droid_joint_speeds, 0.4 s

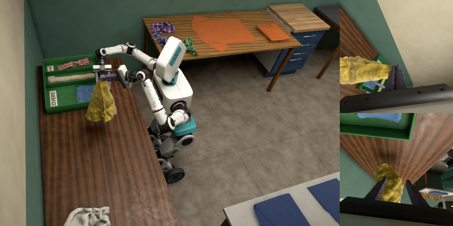R joints 94 62 -75 94 132 -73 -53, 490 -169 235, 10 78 -62, -99 10 -4, 68. L joints 128 37 -68 88 94 -73 -63, 526 76 550, 74 -53 -40, 33 -23 91, 1. Torso joints 260. Base. Camera 690 1252 1606, -32 -59 -74, -93 34 12

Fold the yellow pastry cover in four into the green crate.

[-0.14, 0.04, 0.01, 0.00, 0.12, 0.07, -0.09, 0.47, 0.00, 0.00, 0.00, 0.00, 0.00, 0.00, 0.00, 1.00, 0.000, 0.000, 0.000, 0.000]
